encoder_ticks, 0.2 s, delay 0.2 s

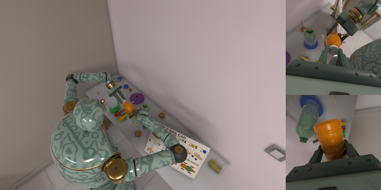R joints 101 33 -96 124 89 -51 18, 403 40 242, 16 67 -72, -98 2 -20, 64. L joints 84 69 -61 130 135 -71 -168, 386 144 331, 11 -74 -66, -93 -32 20, 29. Torso joints 323. Base. Camera 15 -481 1230, 44 48 -76, 74 -68 0
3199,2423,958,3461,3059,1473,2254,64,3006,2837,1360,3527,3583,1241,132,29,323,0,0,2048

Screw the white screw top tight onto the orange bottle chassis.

3200,2422,958,3454,3084,1475,2231,62,2999,2839,1363,3527,3586,1244,110,46,323,0,0,2048
